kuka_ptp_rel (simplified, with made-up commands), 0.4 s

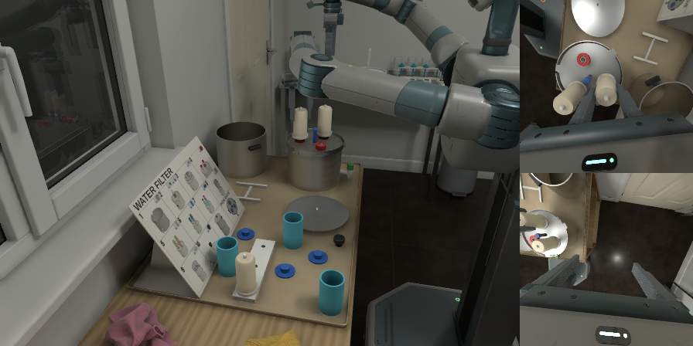R joints 130 65 -108 98 -71 106 -147, 525 -471 404, 0 0 -100, 0 -100 0, 128. L joints 98 -8 -88 71 -83 93 13, 590 -177 257, 0 0 -100, 91 41 0, 49. Torso joints 702. Base. Camera 362 1202 790, 24 -84 -48, -97 -25 -3

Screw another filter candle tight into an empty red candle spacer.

L: PTP_REL {A1 -0.77, A2 -0.05, A3 1.18, A4 0.31, A5 -1.37, A6 1.13, A7 -47.45}
L: GRIP(40.6)
